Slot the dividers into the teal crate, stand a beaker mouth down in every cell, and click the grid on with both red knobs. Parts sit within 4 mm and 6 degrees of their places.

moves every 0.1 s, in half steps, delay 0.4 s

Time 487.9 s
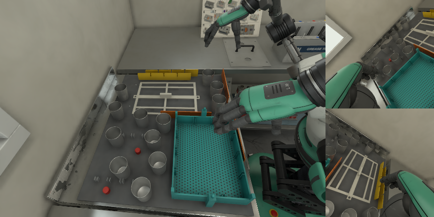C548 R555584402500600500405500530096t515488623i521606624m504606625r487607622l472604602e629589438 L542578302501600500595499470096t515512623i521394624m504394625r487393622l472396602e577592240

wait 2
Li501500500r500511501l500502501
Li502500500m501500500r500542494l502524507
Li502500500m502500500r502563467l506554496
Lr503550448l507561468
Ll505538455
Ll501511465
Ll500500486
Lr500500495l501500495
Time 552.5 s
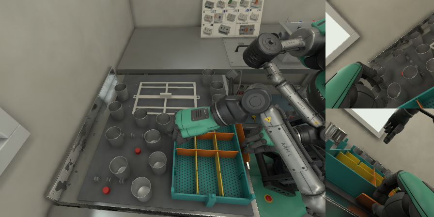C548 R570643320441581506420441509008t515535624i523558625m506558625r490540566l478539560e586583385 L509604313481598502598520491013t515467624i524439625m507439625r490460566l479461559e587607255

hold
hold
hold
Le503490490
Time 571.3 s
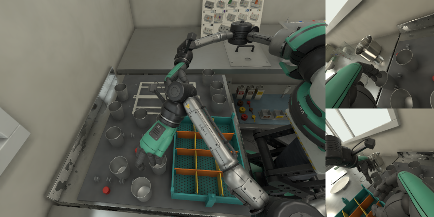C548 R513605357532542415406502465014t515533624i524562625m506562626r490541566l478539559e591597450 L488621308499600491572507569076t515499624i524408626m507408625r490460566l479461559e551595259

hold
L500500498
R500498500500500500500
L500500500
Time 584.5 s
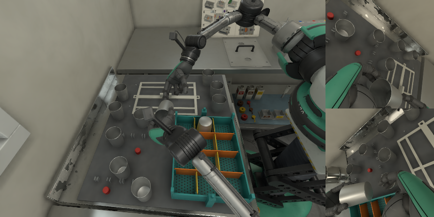C548 R506608360497524403432570520080t515500624i524595626m506594625r490541566l478539560e595576452 L496607336515523596570429506050t515487624i524421625m506421625r490458556l478458551e565600234

R500498496498500500500
L502500500500500500500
hold
hold
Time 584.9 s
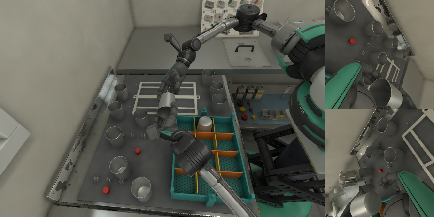C548 R501604360491502400436577508080t515500624i524595626m506594625r490541566l478539560e594581453 L498605339510502599564423495050t515487624i524421625m506421625r490458556l478458551e568605231

R498500482498502500500t500506500i500495500m500494500
R497502468496502500500t500512500i500490500m500489500
R499502468t500513500i500489500m500488500
R498500482t500512500i500489500m500488500 L500498500
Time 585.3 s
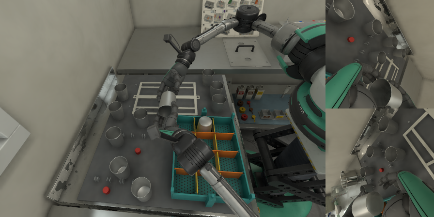C548 R501604360491501400436577507080t515500624i524595626m506594625r490541566l478539560e594582453 L498605339510501600564423494050t515487624i524421625m506421625r490458556l478458551e568605231

Rt500511500i500489500m500488500
Rt500510500i500488500m500488500
Rt500497500i500487500m500501500
Rt500503499i500499499m500498499
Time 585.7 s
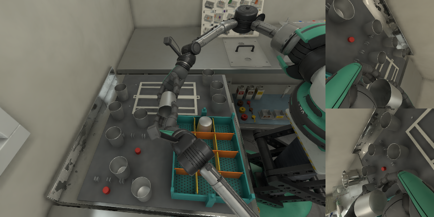C548 R501605355490500400436577506060t515510624i524585626m506584625r490541566l478539560e592581451 L498605339510501600564423495050t515487624i524421625m506421625r490458556l478458551e568605231

Rt501513498i499497499m500495498r500500497l501500498
Rt501524496i498494498m500490497
Ri499491498r500500497l501500497 L500500500
R502498500t501523496i499488498m500487497r500500497
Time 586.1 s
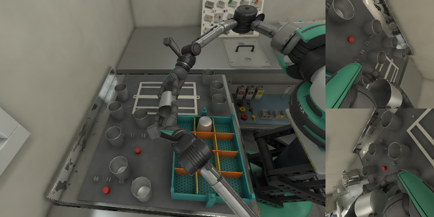C548 R501605354490500401436577506046t515514625i524575626m506576626r490541566l478539560e591581451 L498604340510501600564423494050t515487624i524422625m506421625r490458556l478458551e568605231

Rl501500498
Rr500500497l500500498
Rl500500498
Rr500500497l500500498
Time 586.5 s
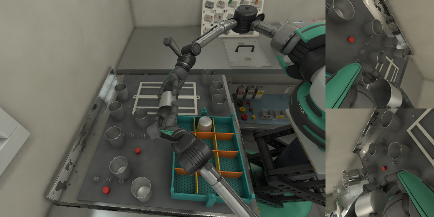C548 R501604354490500401436577506044t515517624i524575625m506576625r490541564l479540557e591581451 L498605340510501600564423495050t515487624i524422625m506421625r490458556l478458551e568605232

hold
Rr500501497l500501498 Lt501488499i499506500m500506499r500499500
R502496500 L500498500t500499500i500501500m500501500r500500499
Lt500501500i500499500m500499500r500501500
Rr500501499l500501499 Lt500501500i500498500m500498500r500501500
R500498500 Lt500501500i500497500m500497500
